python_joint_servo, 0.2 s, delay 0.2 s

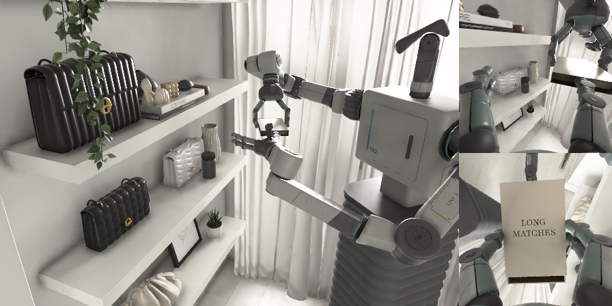R joints 93 79 -67 113 -66 91 -121, 399 -270 1335, 15 40 -90, 94 -34 0, 94, tips 0 -58 146, 12 53 147, -12 53 147. L joints 55 15 -57 84 -56 41 -157, 500 -193 1325, -4 -100 0, -100 4 0, 126, tips 0 75 145, 12 -74 147, -12 -74 147. Torso joints 401. Camera 970 807 1731, -32 -86 -39, -94 35 -1
right.servo_j([1.620, 1.373, -1.175, 1.967, -1.151, 1.590, -2.113])
right.gripper.move(0.094)
right.move_thumb(0.000, -0.058, 0.146)
right.move_index(0.012, 0.053, 0.147)
right.move_middle(-0.012, 0.053, 0.147)
left.servo_j([0.963, 0.265, -0.996, 1.471, -0.972, 0.714, -2.734])
left.gripper.move(0.126)
left.move_thumb(0.000, 0.075, 0.145)
left.move_index(0.012, -0.074, 0.147)
left.move_middle(-0.012, -0.074, 0.147)
torso.move(0.401)

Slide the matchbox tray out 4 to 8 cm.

right.gripper.move(0.079)
right.move_thumb(0.000, -0.043, 0.147)
right.move_index(0.012, 0.041, 0.147)
right.move_middle(-0.012, 0.041, 0.147)
left.servo_j([0.968, 0.248, -1.007, 1.469, -0.984, 0.696, -2.724])
